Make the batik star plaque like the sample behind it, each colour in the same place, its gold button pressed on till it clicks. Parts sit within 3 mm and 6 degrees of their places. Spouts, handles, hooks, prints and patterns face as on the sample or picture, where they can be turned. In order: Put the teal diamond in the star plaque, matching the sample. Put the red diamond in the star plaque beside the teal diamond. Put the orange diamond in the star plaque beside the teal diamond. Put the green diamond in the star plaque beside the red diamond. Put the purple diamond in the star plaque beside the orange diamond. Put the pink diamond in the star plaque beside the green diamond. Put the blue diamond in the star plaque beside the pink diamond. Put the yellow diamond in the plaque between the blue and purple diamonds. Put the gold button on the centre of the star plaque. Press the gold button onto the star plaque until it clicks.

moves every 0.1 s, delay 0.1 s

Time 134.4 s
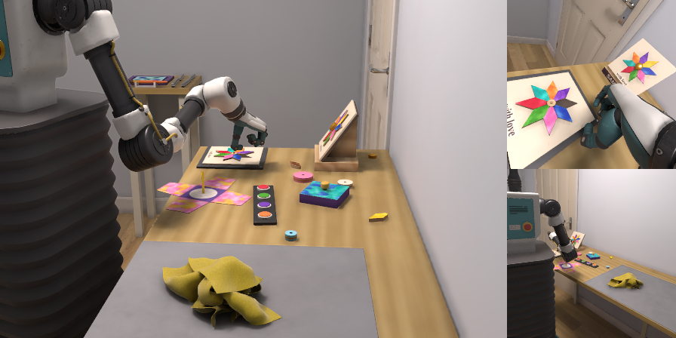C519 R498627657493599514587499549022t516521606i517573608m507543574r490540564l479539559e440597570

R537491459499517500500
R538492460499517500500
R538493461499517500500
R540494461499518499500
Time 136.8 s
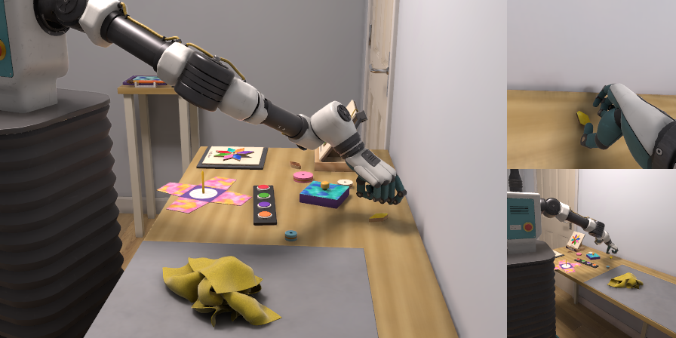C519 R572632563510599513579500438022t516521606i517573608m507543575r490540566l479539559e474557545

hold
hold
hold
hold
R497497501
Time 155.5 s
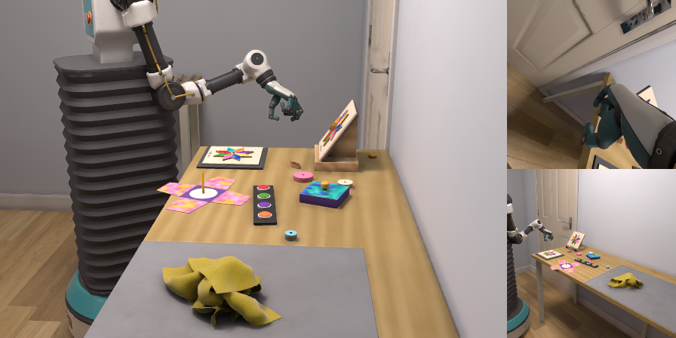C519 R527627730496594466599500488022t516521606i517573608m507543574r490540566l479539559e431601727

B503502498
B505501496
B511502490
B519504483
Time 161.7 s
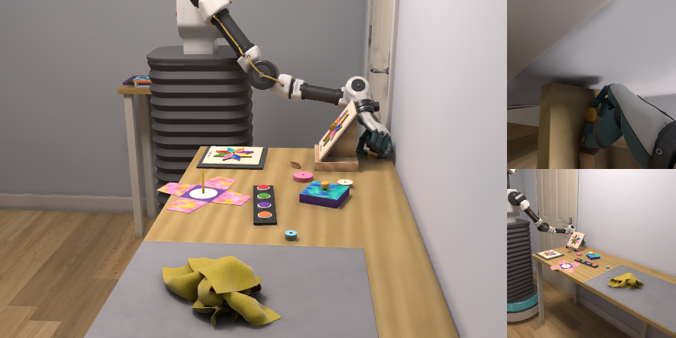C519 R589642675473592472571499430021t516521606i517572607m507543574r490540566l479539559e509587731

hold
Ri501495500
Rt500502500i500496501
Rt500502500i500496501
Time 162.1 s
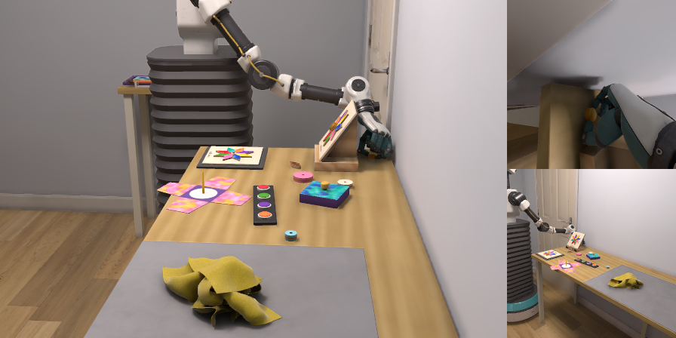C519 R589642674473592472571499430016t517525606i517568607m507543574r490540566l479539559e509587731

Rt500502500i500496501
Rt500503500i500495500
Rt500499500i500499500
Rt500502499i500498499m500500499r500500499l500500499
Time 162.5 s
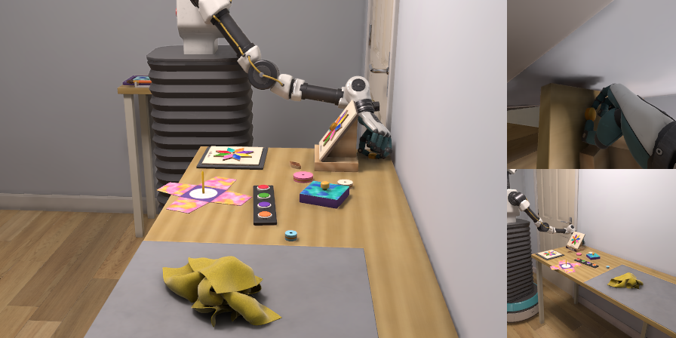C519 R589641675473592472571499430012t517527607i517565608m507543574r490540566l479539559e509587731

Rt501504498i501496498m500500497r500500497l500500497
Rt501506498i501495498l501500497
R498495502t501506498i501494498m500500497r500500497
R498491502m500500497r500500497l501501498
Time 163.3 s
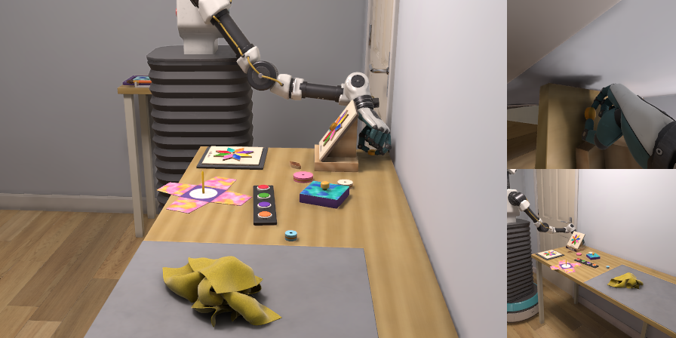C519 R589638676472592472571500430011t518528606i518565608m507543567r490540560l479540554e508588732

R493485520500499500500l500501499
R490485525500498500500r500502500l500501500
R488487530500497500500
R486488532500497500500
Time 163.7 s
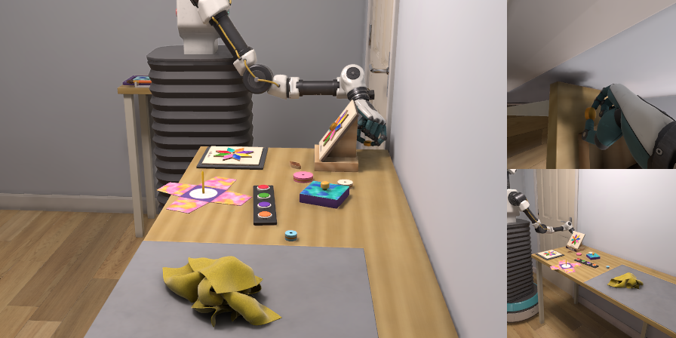C519 R586633684473592472573500431012t517528606i517565608m507544566r490542559l478541553e505591735

R481489534500497501500i501496499
R477490534500497501500t500502499i501495498r500500499
R470491530500499500500t500503499i501494498m500500498r500500498l500500499
R465491522500502500500t500504499l500501498
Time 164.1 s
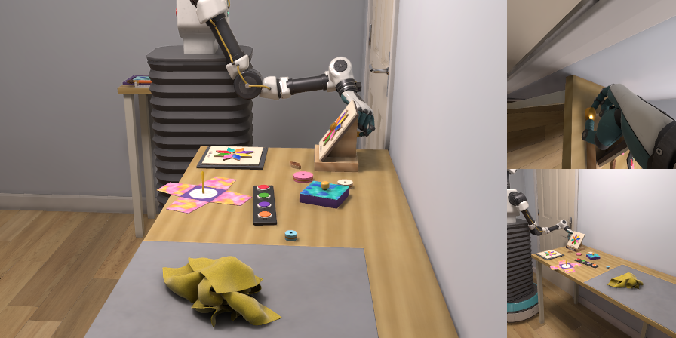C519 R577629698474592471575500434011t517528606i518565608m507544566r490542559l478541553e494598744

R461492514500504500500t500505498i501494497m500500498r500501498
R459493508500504501500m500501498
R457494502500503501500i501494498r500501498
R455494499500502501500l500500499
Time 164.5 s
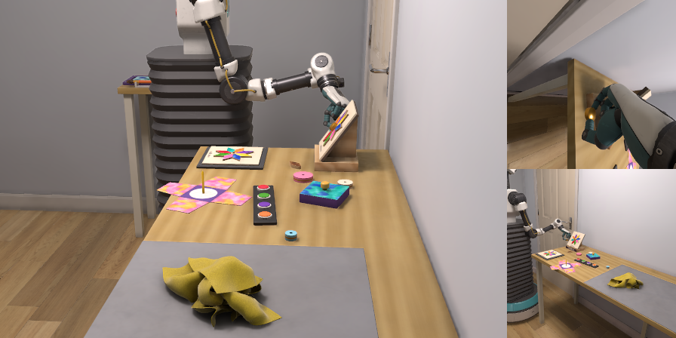C519 R563627702473592472572500431011t517528606i518564607m507545563r490543557l478542552e484601747

R454495497500502500500
R456496495500502500500
R455497493500503501500t500504498
R455497490500504501500t500501499i501496498r499500500
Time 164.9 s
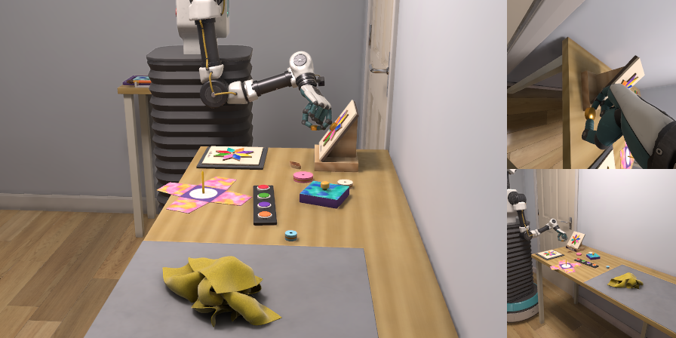C519 R543626700472592473570500429012t517529606i518565608m507545563r490543556l478542551e465604743

R451499486500507500500m500499502r500499502l501499502
R448500482500509500500m500499503
R447501477500512501500i500496499r500499503l501499502
R450502473500515501500
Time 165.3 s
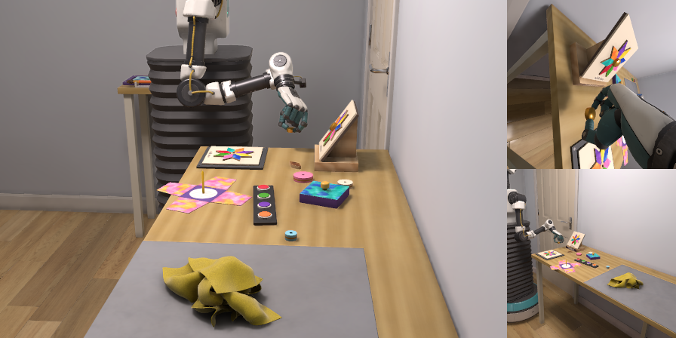C519 R525626694470592476563500423011t517528606i518565608m507544565r490542558l478541552e450602734

R452504471500518500500m500500501l500500501
R452506470500520500500
R452506473500521501500
R453505478500520501500i501496498
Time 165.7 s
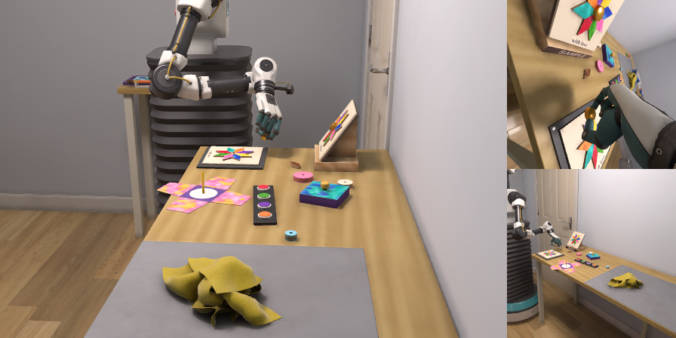C519 R505628683465592484543501410011t517528606i517565608m507544566r490542559l478541553e433588711

R455506485500518500500t500502499i501495498
R461507493500514500500t500503499m500500499r500501499l500500499
R470508498500510500500i501494498m500500498r500501498l500501498
R480507501500507500500t500504498i501493497m500500497
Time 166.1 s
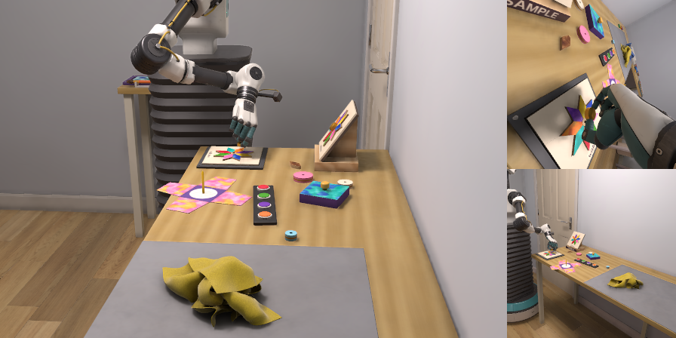C519 R488631677462592492522501402011t517528606i518565608m507544566r490542559l478541553e426562689

R489506501i501494497r500501498
R495505501t500501499i501496498r500500499
Ri501497499m500500501r500500501l501499501
R501500502m500500502r500499502
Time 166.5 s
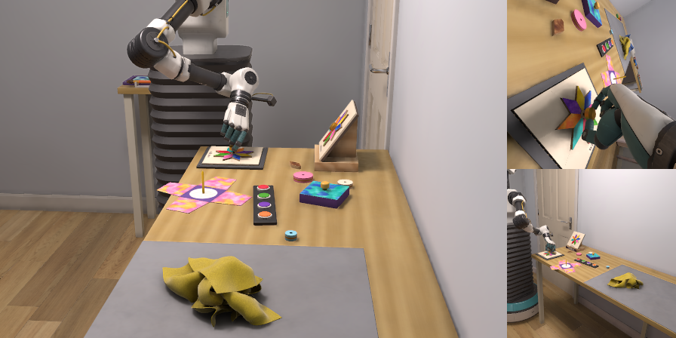C519 R483634677462592494517501402011t518528606i518565608m507544563r490543557l478542552e425557687

Rm500500503l501499502
hold
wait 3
R503500501
hold
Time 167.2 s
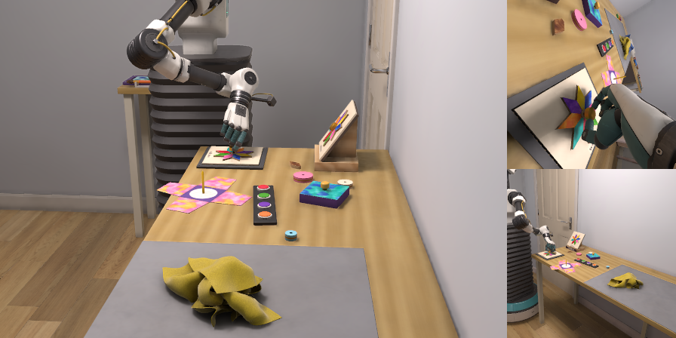C519 R483634677462592494518501402012t518528606i518565608m507544566r490542559l479540553e424558687

hold
hold
R500501501499500500500
R500503501
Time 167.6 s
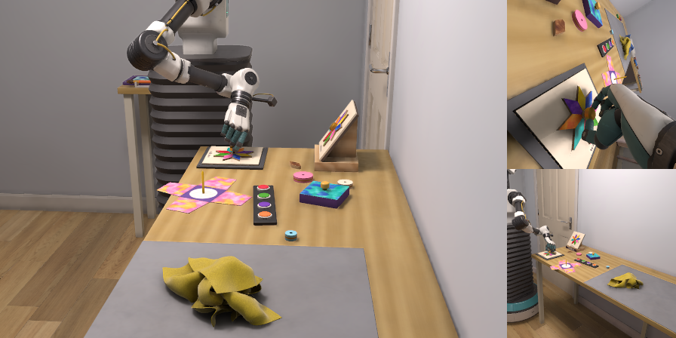C519 R483634677462592494518501402012t518528606i518565608m507544566r490542559l479540553e424560688

R500502501499500500500
R501501501
hold
hold
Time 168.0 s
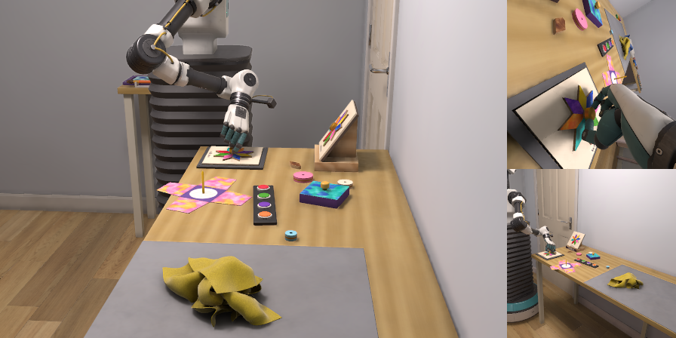C519 R483636677462592493518500402012t518528606i518565608m507544566r490542559l479540553e422563692

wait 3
R501498501
R500498501
R500499501
R501501501
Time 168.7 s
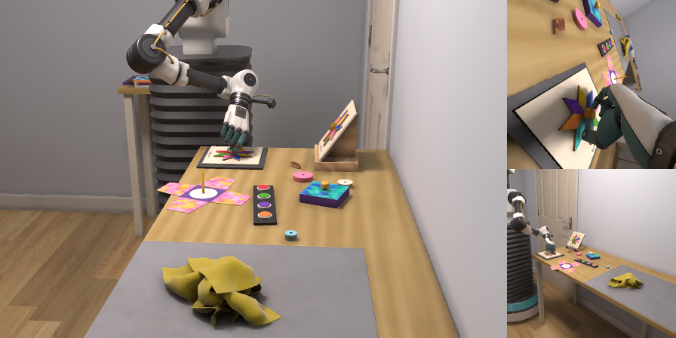C519 R483635677462592493518500402012t518528606i518565608m507544566r490542559l479540553e422562691

hold
R501502502
R501502502
R501503501
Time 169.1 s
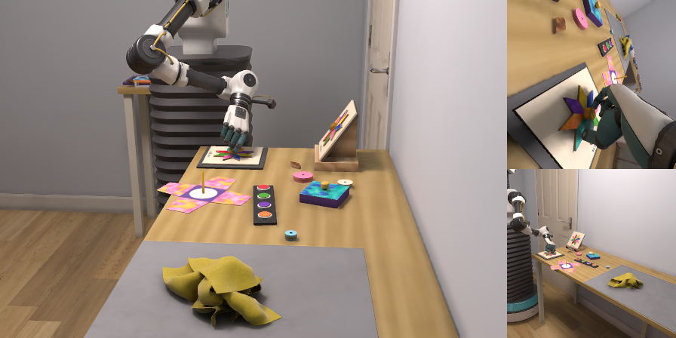C519 R483636677462592493518500402011t517528606i518565608m507544566r490542559l479540553e422564692

Rt500501500i500496498r500500501
hold
Ri500496498
Rt500502499i501495498m500500499r500500499l500500499
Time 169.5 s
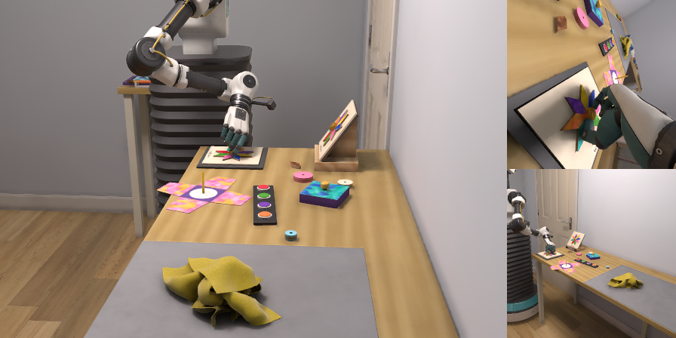C519 R483637677462592493518500402012t518528606i518565608m507544566r490542559l479540554e421565694

Rt500503499m500500498r500501498l500501499
Rt500504499i501494498r500501497l500501498
Rm500500498
Rt500502499i500497499m500500499r500500499
Rt501500500i500501500m500500501r500499502l500499501
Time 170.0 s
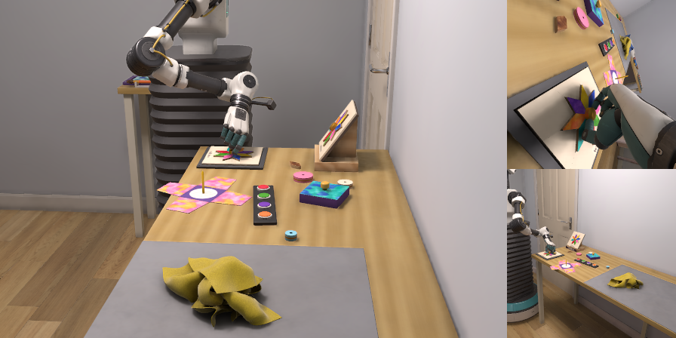C519 R483637677462592493518500402011t517528606i518564607m507544564r490543557l478541552e421565694

Rt500498500i500502500
Rt500495501i500504500r500500501
Rt499493500i499507500m500500503r500500502l500500502
Rt499494500m500499505r500499504l501498503
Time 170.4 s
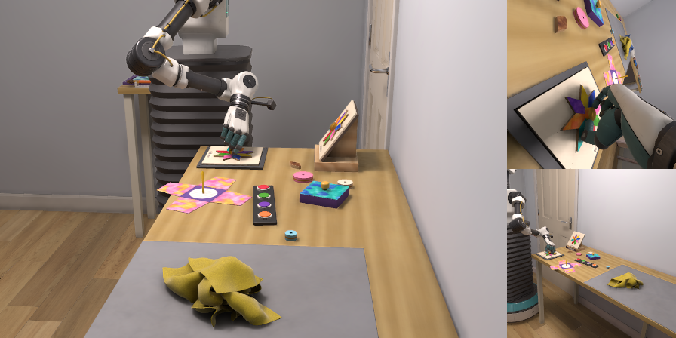C519 R483637677462592493518500402015t517526607i518567607m507544565r490542559l478540553e421565694

Rt499497499m500500506r500499505l501498503
Ri500501500m500500505r500499505l501498503
R501496501t500501500m500500504r500499503l500500502
R501493501l500500502
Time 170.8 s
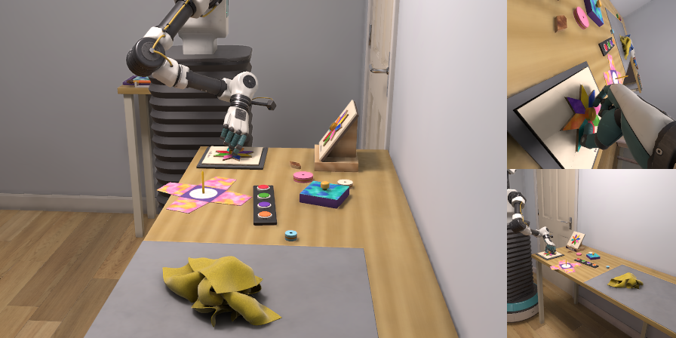C519 R483637677462592493518500402023t516521606i517573608m507544571r490541564l479538556e421565694

R501490503r500500501
R500490506l500500501
R500491510l500501501
R500495514
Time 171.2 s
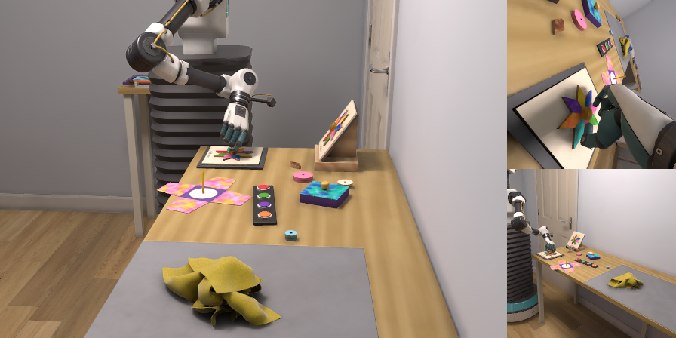C519 R483634678462592493518500402022t517521606i517573608m507544574r491540565l479538558e422561690

R500498516
R500499514l500500501
R500500509
R501502504
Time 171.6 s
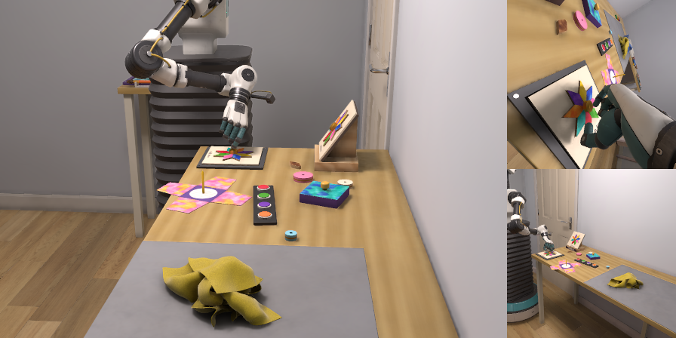C519 R482633683462592493518500402022t517522606i517573608m507544574r491540566l478539559e419569699

R500503501
R500504500
R499505501501501501500
R499505501
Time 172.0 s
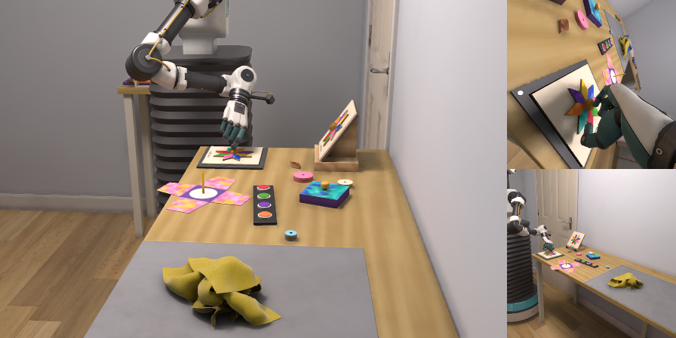C519 R482634683462592493518500402021t517522606i517572607m507544574r491540566l478539560e418571702

R498506501
R497507500502501501500i499501503
R496508500i499501504
R496508500503501502500
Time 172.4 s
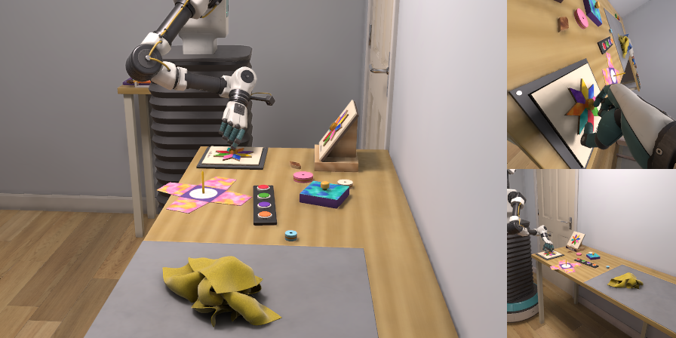C519 R482634683462592493517500401021t516522606i517572604m507544574r491540566l478539560e418571701

Ri499503506
R498506502502500501500
R499504503501500501500i498504507
R501502503500499500500i498505507
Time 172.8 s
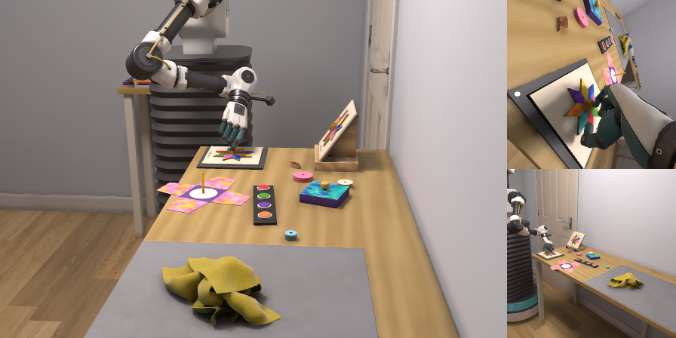C519 R482634683462592494517500401020t516522606i517570605m507544574r491540566l478539560e418570700

R502499503i498506507
R501498503
R501498500i499506504
R501498496
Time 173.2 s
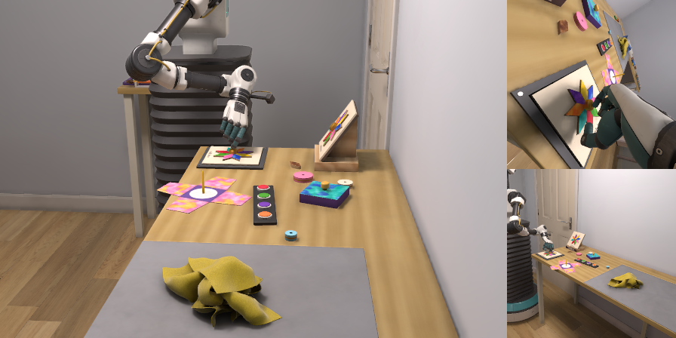C519 R482633684462592492518499402021t516522606i516572610m507544574r491540566l478539560e418571701

R502499492i499504501
R502500489
R503502488i500500499
R503505491i501497497
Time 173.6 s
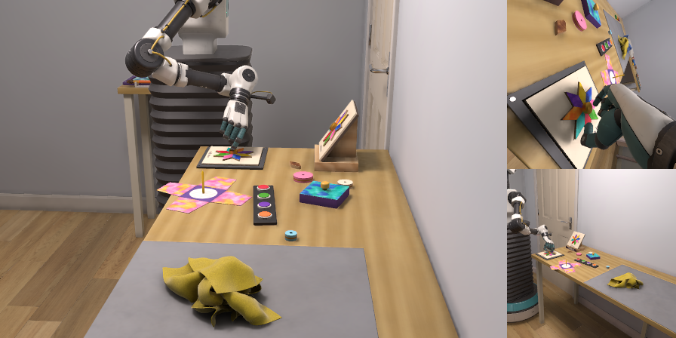C519 R483633681462592493517500402024t517522606i515577612m507544574r491540566l478539560e421565694

R503507495i501496497
R502508499i501497497
R501506500
R501505501
